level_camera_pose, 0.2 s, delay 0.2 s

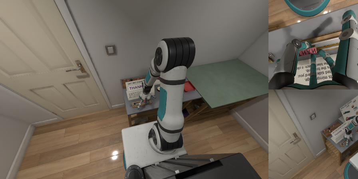R 103 780 446, 0 100 -2, -56 1 83, 32, tips 0 -23 146, 105 -33 136, 14 21 147, -13 19 146, -109 -36 133. Base. Camera 818, 0 80 60, 100 0 0
R526695362500600498444501583032t500500500i500500500m500500500r500500500l500500500 B500500500

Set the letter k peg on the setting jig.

R524683365500600498473502596029t500502499i508497493m500498499l497499497
